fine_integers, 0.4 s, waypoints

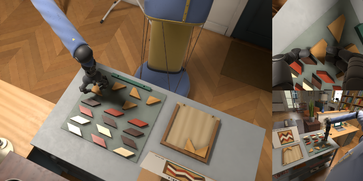R 605 -406 66, 1 0 -100, -55 83 0, 44, tips 0 -34 159, 15 33 160, -15 33 160. Camera 1303 -53 1411, -48 -7 -88, -18 98 2
60549,-40592,6565,-9064,29995,16,4420,0,-3402,15891,1517,3274,16030,-1517,3263,16032

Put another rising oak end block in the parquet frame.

64367,-31810,6720,-12654,28678,-41,2946,0,-2702,15691,1517,2800,15923,-1517,2682,15819
